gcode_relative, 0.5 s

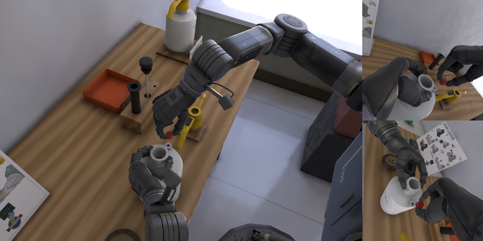R 493 23 220, 0 0 -100, 59 80 0, 6, tips 16 33 124, 16 61 125, 7 45 63, -10 43 56, -22 42 51. L 489 86 200, 6 -91 -42, -100 -7 0, 37, tips 15 -21 124, 23 -72 125, 6 -74 125, -10 -41 56, -22 -42 51. Base. Camera 299 421 821, 24 -58 -78, -89 -45 6

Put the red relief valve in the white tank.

T1 G91 G1 X-0.4 Y6.2 Z-2.2 A0.0 B0.0 C0.0 S0.0
T2 G91 G1 X-0.1 Y-0.4 Z0.1 A0.0 B0.0 C0.0 S22.7
T2 M100 (ring) -0.3 -1.2 -1.0
